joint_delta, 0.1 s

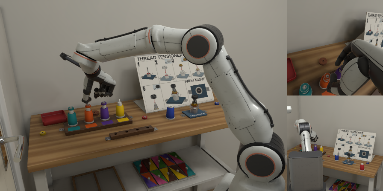R joints -12 25 78 -64 77 90, 772 17 979, 32 6 -95, 20 -98 1, 15, tips 25 41 154, 24 93 156, 9 62 105, -14 57 93, -30 55 84. Torso joints 386. Base. Camera -62 684 1378, 59 -73 -34, -78 -62 -2

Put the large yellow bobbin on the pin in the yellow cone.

R489512476535453439499t500500500i500500500m500500500r500500501l501500500 B500500500
